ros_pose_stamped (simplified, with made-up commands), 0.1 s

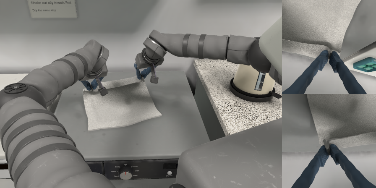R 802 -100 954, 59 -1 -81, 2 100 1, 3. L 804 118 952, 59 -2 -80, 3 100 0, 3. Camera -50 261 1497, 76 -32 -57, -39 -92 0
right_pose: {position: {x: 0.8019, y: -0.1002, z: 0.9536}, orientation: {x: 0.012, y: 0.950, z: -0.001, w: 0.312}}
right_gripper: {position: 0.0033}
left_pose: {position: {x: 0.8043, y: 0.1176, z: 0.9517}, orientation: {x: 0.014, y: 0.950, z: -0.006, w: 0.313}}
left_gripper: {position: 0.0031}

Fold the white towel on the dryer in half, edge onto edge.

right_pose: {position: {x: 0.7730, y: -0.1025, z: 0.9225}, orientation: {x: 0.012, y: 0.971, z: -0.003, w: 0.241}}
right_gripper: {position: 0.0000}
left_pose: {position: {x: 0.7750, y: 0.1209, z: 0.9207}, orientation: {x: 0.011, y: 0.971, z: -0.002, w: 0.240}}
left_gripper: {position: 0.0000}
